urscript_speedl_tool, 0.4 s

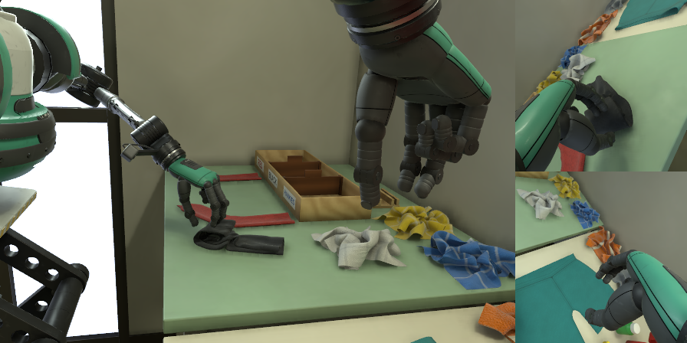R 122 98 339, -1 100 0, 78 0 63, 49, tips 15 15 125, 23 79 126, 6 79 126, -10 40 66, -22 39 59. L -99 331 817, 20 98 -8, -91 21 35, 33, tips 15 -23 125, 23 -71 125, 6 -71 125, -10 -40 66, -21 -39 59. Base. Camera 377, 1 26 97, 100 -4 0

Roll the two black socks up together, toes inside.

speedl(in_tool([0.000, 0.000, 0.000, 0.00, 0.00, 0.00]), a=5) # right
rq_move(124) # right
set_thumb([0.000, 0.000, 0.000]) # right
set_index([0.000, 0.000, 0.000]) # right
set_middle([0.000, 0.000, 0.000]) # right
set_ring([0.000, 0.000, 0.000]) # right
set_little([0.000, 0.000, 0.000]) # right
speedl(in_tool([0.001, 0.002, -0.001, 0.00, 0.02, -0.02]), a=5) # left
rq_move(166) # left
set_thumb([0.000, 0.000, 0.000]) # left
set_index([0.000, 0.000, 0.000]) # left
set_middle([0.000, 0.000, 0.000]) # left
set_ring([0.000, 0.000, 0.000]) # left
set_little([0.000, 0.000, 0.000]) # left
set_base([0.000, 0.000, 0.000])
